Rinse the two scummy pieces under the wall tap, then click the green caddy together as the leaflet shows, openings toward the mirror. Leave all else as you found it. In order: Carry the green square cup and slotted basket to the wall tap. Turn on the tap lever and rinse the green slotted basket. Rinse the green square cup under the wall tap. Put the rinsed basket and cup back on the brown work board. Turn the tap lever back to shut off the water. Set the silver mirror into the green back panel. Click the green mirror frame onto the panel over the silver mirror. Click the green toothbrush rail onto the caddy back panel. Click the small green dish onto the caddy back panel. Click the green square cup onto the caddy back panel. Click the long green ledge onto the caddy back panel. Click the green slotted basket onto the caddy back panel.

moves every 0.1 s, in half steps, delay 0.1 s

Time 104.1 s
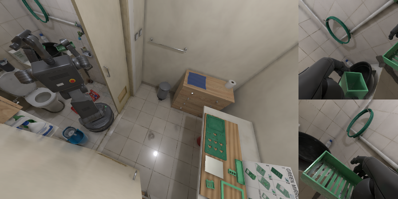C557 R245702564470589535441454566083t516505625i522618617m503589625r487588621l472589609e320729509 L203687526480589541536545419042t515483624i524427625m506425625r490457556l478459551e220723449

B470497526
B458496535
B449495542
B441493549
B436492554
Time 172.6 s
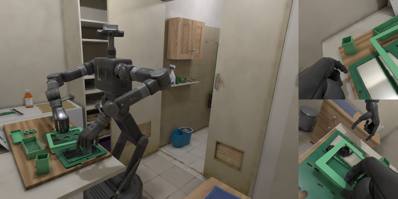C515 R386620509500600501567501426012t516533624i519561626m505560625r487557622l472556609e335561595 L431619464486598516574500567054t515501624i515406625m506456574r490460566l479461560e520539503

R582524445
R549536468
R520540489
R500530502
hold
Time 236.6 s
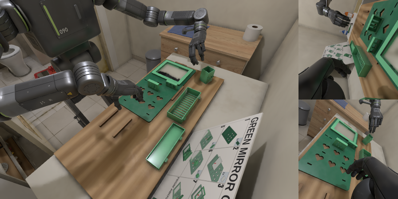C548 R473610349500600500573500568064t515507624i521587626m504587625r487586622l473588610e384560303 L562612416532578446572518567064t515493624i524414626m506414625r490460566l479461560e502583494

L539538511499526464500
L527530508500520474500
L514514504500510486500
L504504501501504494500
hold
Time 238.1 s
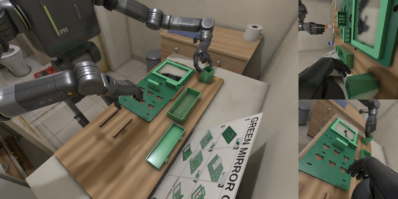C548 R473610349500600500573500568064t515507624i521587626m504587625r487586622l473588610e384560303 L570625416538569439585500553064t515493624i524414626m506414625r490460566l479461560e504584484

L501522494
L501514494
hold
hold
hold
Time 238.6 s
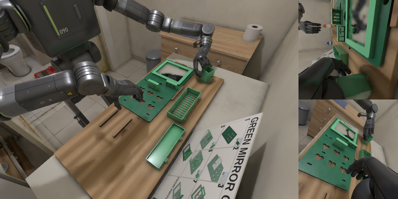C548 R473610349500600500573500568064t515507624i521587626m504587625r487586622l473588610e384560303 L571629415538569439585500553064t515493624i524414626m506414625r490460566l479461560e504584481

Lt500496500i500502500m500503500
Lt500494500i500504500m500505500
Lt500494500m500505500
Lt500495500i500504500m500505500
Lt500496500i500505500m500505500
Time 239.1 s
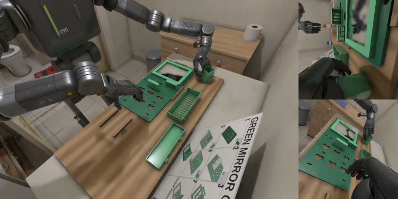C548 R473610349500600500573500568064t515507624i521587626m504587625r487586622l473588610e384560303 L571629415538569439584500553054t515487624i524418626m506419625r490460566l479461560e504584481

Lt500496500i500505500m500505500
Lt500496500i500505500m500505500
Lt500501500i500506500m500502500
Lt500501500i500501500
Lt501486498i499506499m500506498r500500499l500500499
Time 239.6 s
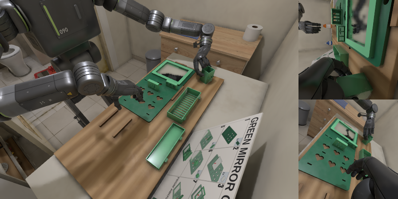C548 R472610349500600500573500568064t515507624i521587626m504587625r487586622l473588610e384560303 L571629415538569439584500553046t515485624i524425626m506424626r490460566l479461560e504584481

Lt502470493i499511497m499513496r500500497l500500497
Lt503462488i498517496m499518494l501500497
Lt503464489r500500497
Lt503464489i499519496m500519494r500500497l501499498
L496492499l500500498
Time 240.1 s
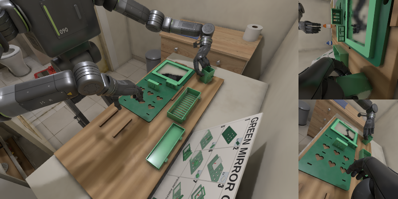C548 R473610349500600500573500568064t515507624i521587626m504587625r487586622l473588610e384560303 L571629415538569439584500554042t516482624i523425625m506425625r490460563l479461557e504584481

L498470500r500500497l500500498
L496440499500498500500t503463488l500500498
L488404500501494506500r500499497l500499498
L474388500502488514500e499480548
L449408501502476531500r500499498l500499498e489490561
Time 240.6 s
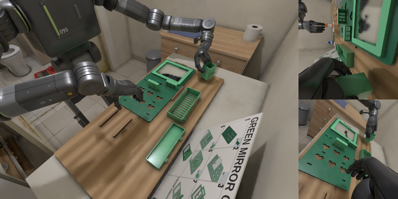C548 R473610349500600500573500568064t515507624i521587626m504587625r487586622l473588610e384560303 L571620415539570440584501555042t515482624i524425625m507425625r490460559l479460554e504583485

L427446500502464545500
L413478500502456555500
L413488500502454557500r499499499l500499499
L413494500502454559500
L415496500502454559500
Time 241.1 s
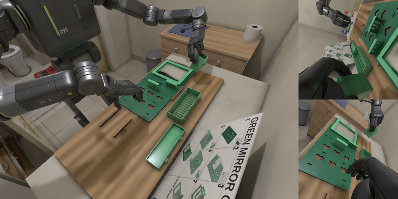C548 R472610349500600500573500568064t515507624i521587626m504587625r487586622l473588610e384560303 L555608415528583451560525576042t515482624i524425625m507425625r490459557l478459551e498583501

L415496500502454557500r500499499
L415496502504454557500
L415496502504454557500
L415498502504454557500e473462563
L415498502502454557500e478452559
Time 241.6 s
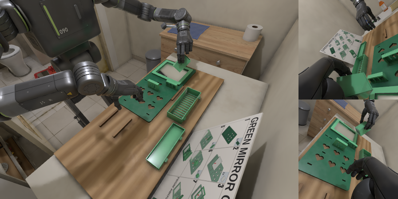C548 R473610349500600500573500568064t515507624i521587626m504587625r487586622l473588610e384560303 L534608416503591459511540591042t515482624i524425625m507425625r490457556l478458551e490581516

L415498502502454557500
L415498502502454557500
L415500504504454557500
L415500504504454559500
L415502502504454559500e484466528
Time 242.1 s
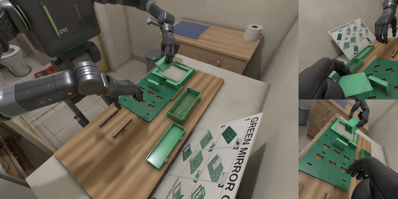C548 R472610349500600500573500568064t515507624i521587626m504587625r487586622l473588610e384560303 L511608416475587457455529584042t515482624i524425625m507425625r490457556l478458551e486564531

L413510502504454559500e462518523
L419526503502456555500e439566518
L441554504502466541500e438578508
L467578504503480525500t505463488
R498500500 L488580500
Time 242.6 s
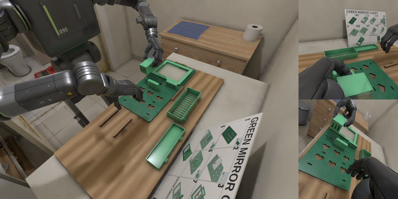C548 R472610349500600500573500568064t515507624i521587626m504587625r487586622l473588610e384560303 L494613417458574447424504565042t515482624i524425625m507425625r490457556l478458551e476572534

L496562499
L498534498
hold
hold
L500498500
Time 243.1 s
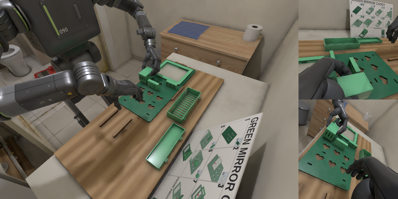C548 R472611349500600500573500568064t515507624i521587626m504587625r487586622l473588610e384560303 L492626417456572446422500563042t516482624i524425625m507425625r490457556l478458551e472579532

hold
hold
L500500498498498498500
L502504498
L500508498
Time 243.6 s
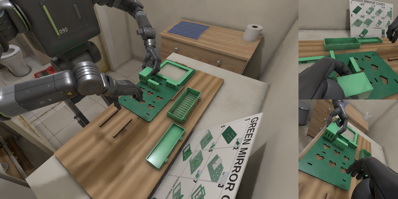C548 R472611349500600500573500568064t515507624i521587626m504587625r487586622l473588610e384560303 L492626417457572446422500563042t516482624i524425625m507425625r490457556l478458551e472580532

L500510498500500498500
L500510498
L500510498
L498510500
L498510500
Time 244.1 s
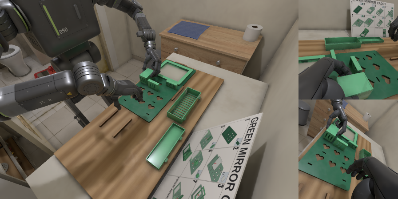C548 R472611349500600500573500568064t515507624i521587626m504587625r487586622l473588610e384560303 L493629416458573446422502562042t516482624i524425625m507425625r490457556l478458551e471581532

L498514500
L500498500500500500500t501463488
hold
hold
L498500498
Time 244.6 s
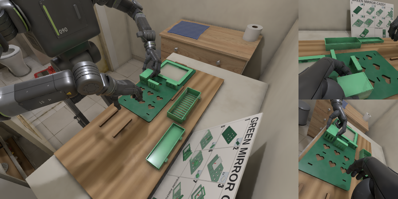C548 R472610350500600500573500568064t515507624i521587626m504587625r487586622l473588610e384560303 L493629416458572445422502562042t517482624i524425625m507426625r490457556l478458551e471581532

hold
hold
L498496500502500500500
L498494500
L498492500502502500500
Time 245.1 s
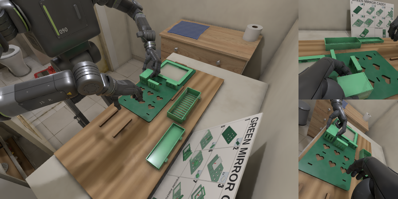C548 R472611349500600500573500568064t515507624i521587626m504587625r487586622l473588610e384560303 L493629416458573446422502562042t516482624i524425625m507426625r490457556l478458551e471581532

L498492500500504500500
hold
L498496498
hold
hold
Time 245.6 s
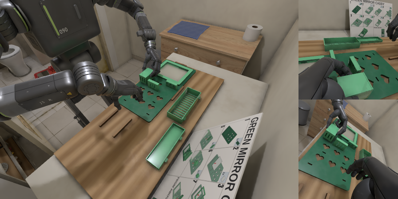C548 R472611349500600500573500568064t515507624i521587626m504587625r487586622l473588610e384560303 L493628416457573446423501564042t516482624i524425625m507425625r490457556l478458551e472580532

hold
L498500500500500502500
L498500500500498502500
L498504500
L498506498
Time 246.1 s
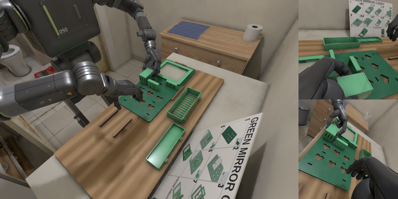C548 R472611349500600500573500568064t515507624i521587626m504587625r487586622l473588610e384560303 L492628416457572446422501563042t516482624i524425625m507425625r490457556l478458551e472580532

L498508498
L500508498
L500510500
L498510500
L498510500
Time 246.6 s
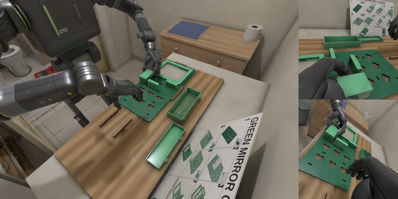C548 R472611349500600500573500568064t515507624i521587626m504587625r487586622l473588610e384560303 L492630416457572446422501563042t516482624i524425625m507426625r490457556l478458551e471582531

L498514500
L498498500
hold
hold
hold
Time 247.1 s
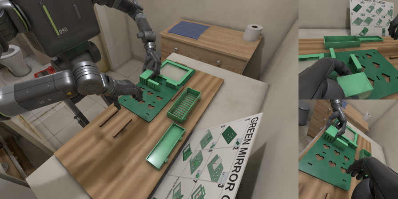C548 R472611349500600500573500568064t515507624i521587626m504587625r487586622l473588610e384560303 L492630416457572446422501563042t516482624i524425625m507426625r490457556l478458551e471582531

hold
hold
hold
L498502500
L498506500
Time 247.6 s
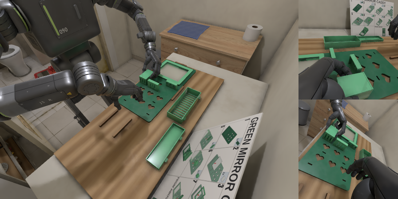C548 R472611349500600500573500568064t515507624i521587626m504587625r487586622l473588610e384560303 L492630416457572446422501563042t516482624i524425625m507426625r490457556l478458551e471582531

L498510500
L498514500
L498518500
L498522500
L498526500t500463488m498517495
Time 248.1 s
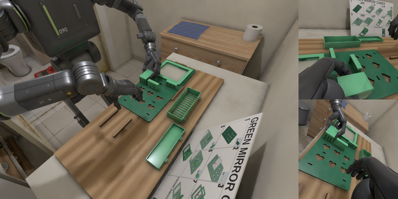C548 R472610350500600500573500568064t515507624i521587626m504587625r487586622l473588610e384560303 L492631416457572445422502563042t518482624i525425625m507426625r490457556l478458551e471582531

L498530500t501463488m498518494
L500500498500500500500
L500498498504500501500
hold
L500500498
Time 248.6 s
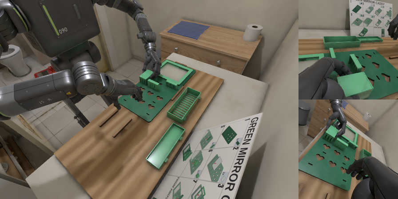C548 R472611349500600500573500568064t515507624i521587626m504587625r487586622l473588610e384561303 L492631416457572446423501564042t517482624i524426625m506426625r490457556l478458551e472581531

L500502498500498500500
hold
L500502498
L498500500502500500500
L498496500
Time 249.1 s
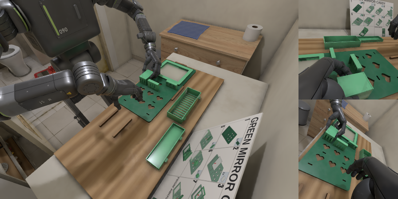C548 R472610350500600500573500568064t515507624i521587626m504587625r487586622l473588610e384560303 L492631416457572445422502563042t517482624i524425625m506426625r490457556l478458551e472582531

L498494498
L498492500
hold
hold
hold
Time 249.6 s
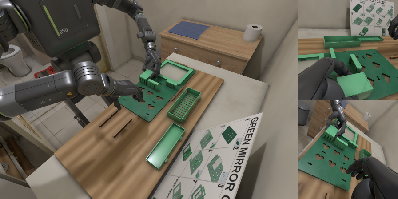C548 R472611349500600500573500568064t515507624i521587626m504587625r487586622l473588610e384560303 L492630416457572446422501563042t516482624i524425625m506426625r490457556l478458551e471581531

Lt502475494i498512497m500512496
Lt501494499i500503499m500503499
Lt500501500i500499500m500499500
Lt500501500i501499500m500499500
Lt500501500i500498500m500498500
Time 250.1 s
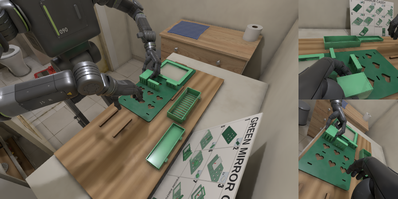C548 R472611349500600500573500568064t515507624i521587626m504587625r487586622l473588610e384560303 L492630416457572446422501563045t516484624i524424625m506424625r490457556l478458551e472581531

Lt501501500i500498500m500498500
Lt500506500i500494500m500494500r500501502l500501501
Lt500509500i500491500m500491500r500503503l501502505
Lt499506500i500494500m500494500r500502506l500501503
Lt499502500m500497500r500501504l501501505
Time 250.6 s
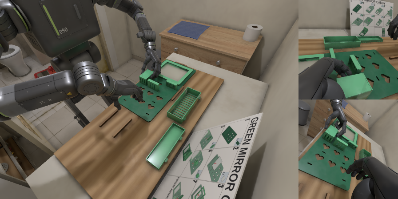C548 R472611349500600500573500568064t515507624i521587626m504587625r487586622l473588610e384560303 L492630416457572446422501563061t516492624i524416625m506416625r490460558l478460554e472581531

L500494500l501501504
L505482507r500500502
L510466514502500502500r500500502l500501502
L516454518r500500502l500500502
L515450520r500500502
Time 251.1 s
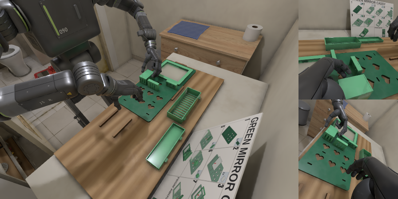C548 R472611349500600500573500568064t515507624i521587626m504587625r487586622l473588610e384560303 L493627418457572446422500563062t515492624i524415625m506415625r490460563l479461558e473578533

L512456518r500500502
L509466511
hold
L500492500
hold
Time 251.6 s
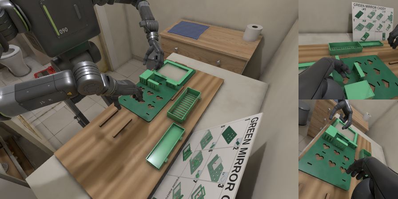C548 R472611349500600500573500568064t515507624i521587626m504587625r487586622l473588610e384560303 L496618421456572446422500563062t515492624i524415625m506415625r490460565l479461560e478565536

hold
Rl499503499
Rt500497500i500504500m500501500r500498499
Rt500491501i501511500m501507501r500479493l501489501
Rt500485500i502513500m501514501r501462476l505462492
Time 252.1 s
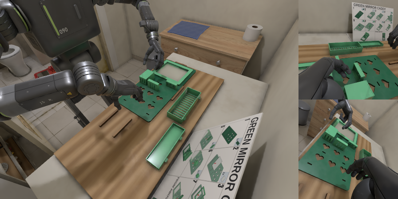C548 R472611349500600500573500568068t515506624i521589626m504587625r487584621l473588610e384560303 L496618421456572446422500563062t515492624i524415625m506415625r490460566l479461560e478565536

Rt500485498i502514498m502517500r503460454l507451468
Rt500490498r503478457l504467451
Rm501506499r501493475l501491461
Rl499502482
Rr500500498l500502495
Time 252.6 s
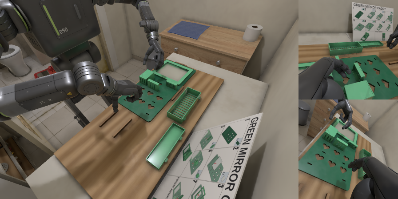C548 R472611349500600500573500568096t515488623i523605624m506606625r490541571l479537566e384560303 L496618421456572447422500563062t515492624i524415625m506415625r490460566l479461560e478565536

Rr500500498l500501497
Rr500500498
Rr500500498
R498498498t500507501i501496501m500498500r500500498 L498498498t500501500i500498500m500498500
R486492486t500512501i501489501m500492500r500500498 L501498480505498497500t500506500i500494500m500494500
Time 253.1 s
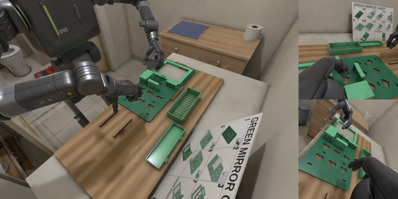C548 R472611349500600500573500568096t515488623i523606624m506606625r490540568l478539559e384560303 L496618421456572447422500563062t515492624i524415625m506415625r490460566l479461560e478565536

R468484469t500516501i500485501m500487500 L507500452509498493500
R445472448t500514500i500487500m500488500 L512500415514498488500t500504500e499638419
R429464432500502500500t500513500i500488500m500488500 L516500387518500484500e517648377
R419458418t500513500i500488500m500488500 L516500367521500483500
R413456413500502500500t500513500i500487500m500488500 L520500357523500481500
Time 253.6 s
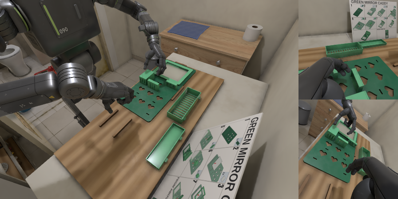C548 R462605339500600500573500568062t515510624i524585625m506589625r490540566l478539559e369556300 L499619405462580454422499562074t515498625i524409625m506409625r490460566l479461560e480593515

R411454413500502500500t500505500i500490500m500488500 L522500356525500479500
R409454415t500502500i500495500m500490500 L522498356525500477500
R409454415500502502500t500502500i500497500m500495500 L520498357525498477500
R411454415m500497500 L520500357523498479500
R420458424500502500500t500501500m500499500 L520502359523498479500
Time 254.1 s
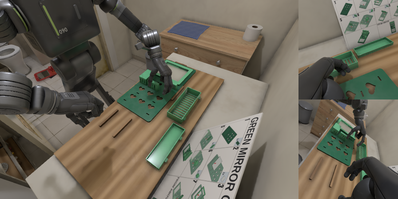C548 R441595318500600500574500567039t515519624i524573625m506574625r490540566l478539559e346549302 L505620371476593472422499562074t515498625i524409625m506409625r490460566l479461560e490603470

R428462434500502500500t500505499i500496499m500496499r500500499 L522504360523500479500
R444470450t499500500i500499500m501500500r500501500 L521506362523500479500
R461476464t500506500i500498500m500498500r500500499 L523510364523500479500
R478486481t500499501i500502501m500501501r500500501 L519516375521500481500
Rt500499500i500502500 L517522393516500484500e472432379
